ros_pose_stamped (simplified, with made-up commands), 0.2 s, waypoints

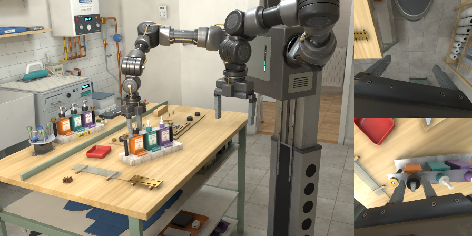R 545 -307 138, 0 0 -100, -93 -37 0, 42. L 420 292 335, 0 0 -100, -39 92 0, 110. Base. Camera 1083 1260 709, -41 -86 -30, -90 44 -3
right_pose: {position: {x: 0.5447, y: -0.3069, z: 0.1379}, orientation: {x: -0.827, y: 0.562, z: 0.000, w: 0.000}}
right_gripper: {position: 0.0420}
left_pose: {position: {x: 0.4202, y: 0.2917, z: 0.3346}, orientation: {x: -0.198, y: 0.980, z: 0.000, w: 0.001}}
left_gripper: {position: 0.1100}
base: {forward: 0.0000, left: 0.0000, turn_left: 0.000}

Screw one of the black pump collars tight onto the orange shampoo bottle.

right_pose: {position: {x: 0.5450, y: -0.3070, z: 0.1387}, orientation: {x: -0.945, y: 0.328, z: 0.000, w: 0.000}}
left_pose: {position: {x: 0.4200, y: 0.2913, z: 0.3352}, orientation: {x: -0.198, y: 0.980, z: 0.000, w: 0.001}}
